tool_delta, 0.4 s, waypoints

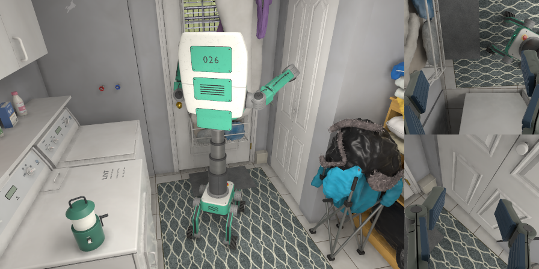R 586 884 2166, 56 62 55, 70 0 -71, 59. L 161 662 2188, 20 98 7, 34 0 -94, 99. Base. Camera 998, -2 48 88, 100 4 0

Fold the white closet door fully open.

R517538581477514513500 L499499500500500500499 B500500500
